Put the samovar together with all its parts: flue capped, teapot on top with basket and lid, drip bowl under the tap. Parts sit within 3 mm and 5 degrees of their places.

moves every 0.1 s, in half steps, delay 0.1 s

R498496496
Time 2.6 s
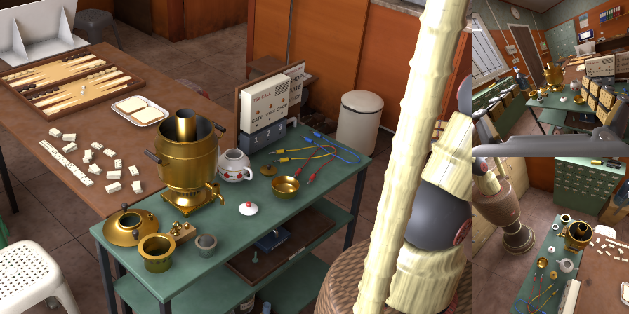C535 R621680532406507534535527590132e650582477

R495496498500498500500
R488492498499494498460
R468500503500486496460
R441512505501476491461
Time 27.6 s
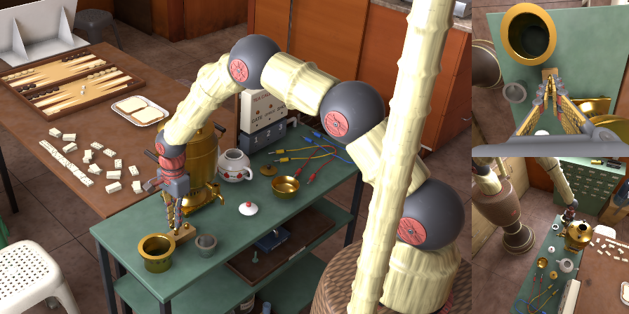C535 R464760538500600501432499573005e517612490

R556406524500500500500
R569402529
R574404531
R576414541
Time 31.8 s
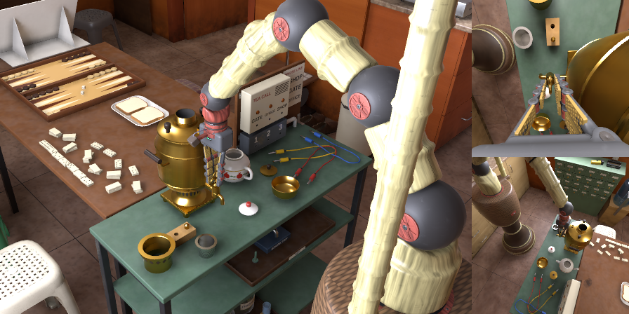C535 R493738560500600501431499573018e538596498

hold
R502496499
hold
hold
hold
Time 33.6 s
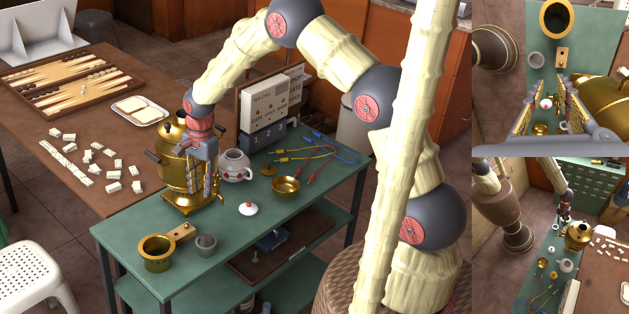C535 R481736541500600501422499562032e532591488

R459596515501484502500
R470576517501486502500
R480554515501488502500
R491526510503492503500
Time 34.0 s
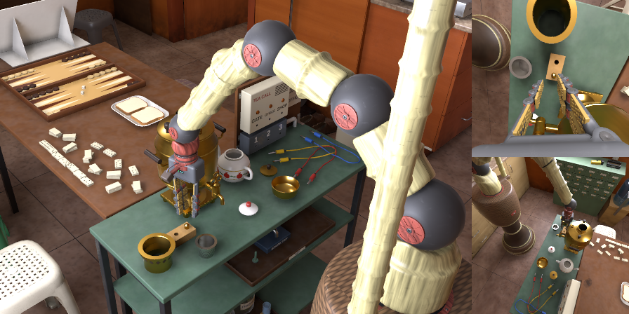C535 R472756544501600500415500553032e522608493

hold
hold
hold
hold
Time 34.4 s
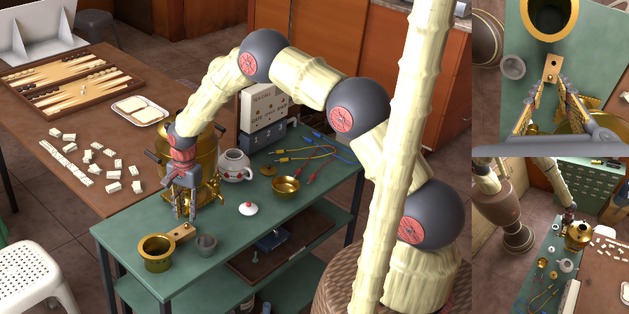C535 R471759545500600502413499550032e521612494

R502510499
R502522499
R504532498
R502532499
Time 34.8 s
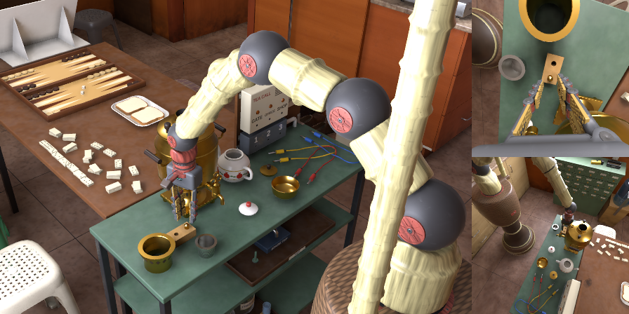C535 R471763545500600502413499550032e520615495

R504530498
R504526498
R502512499
R502502499
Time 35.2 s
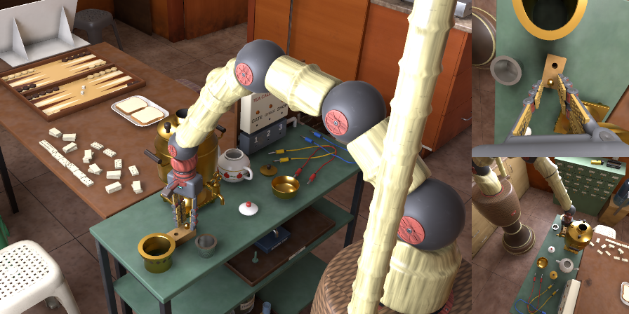C535 R471769545500600502413499550032e519619496

hold
R504496498500500500475
hold
hold
hold
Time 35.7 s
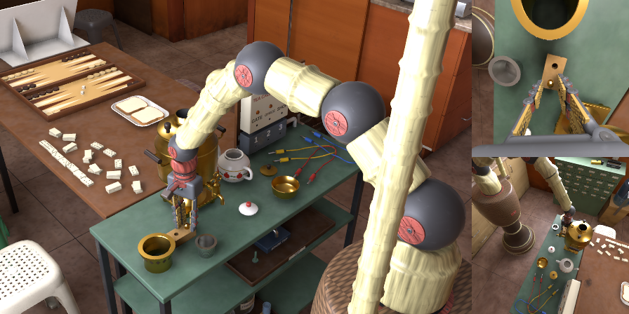C535 R471769545500600502413499550030e519619496

hold
hold
hold
hold
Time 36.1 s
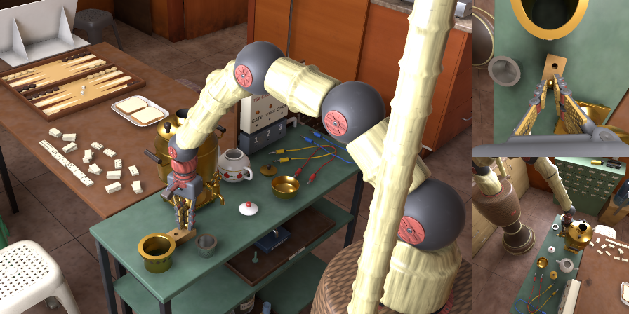C535 R471769545500600502413499550014e519619496

hold
hold
hold
hold
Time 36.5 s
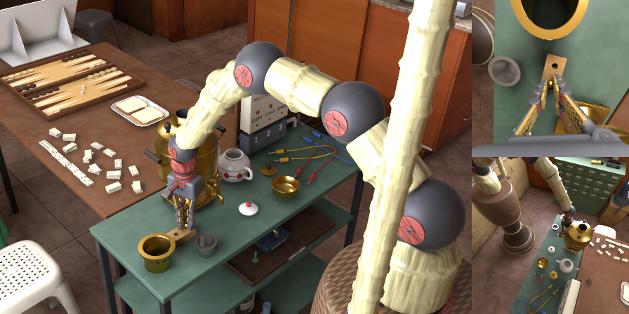C535 R471769545500600502413499550013e519619496

R502478499
R502456499
R502426495498506501500
R503408488498512501500
R505390487498516501500
